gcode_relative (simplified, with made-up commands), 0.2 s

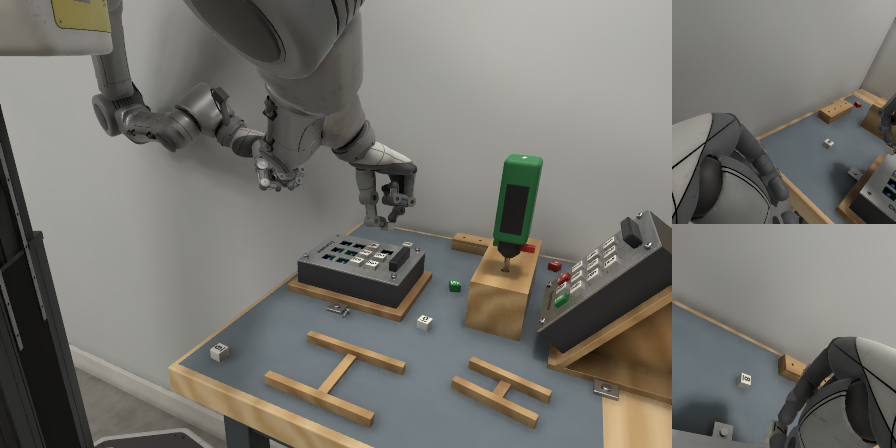R 552 -86 967, 12 -6 -99, 86 50 8, 1, tips 18 39 123, 19 65 124, 7 48 69, -11 46 62. L 395 81 980, 21 -69 -69, -92 -38 9, 3, tips 17 -36 122, 18 -65 124, 7 -47 81, -11 -44 71. Base. Camera 361 -742 1230, 15 92 -36, 99 -16 1

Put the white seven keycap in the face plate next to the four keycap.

T1 G91 G1 X-26.3 Y-2.6 Z-4.6 A-1.6 B0.0 C10.7 S0.1
T2 G91 G1 X0.0 Y0.0 Z0.0 A0.0 B0.0 C0.0 S3.6
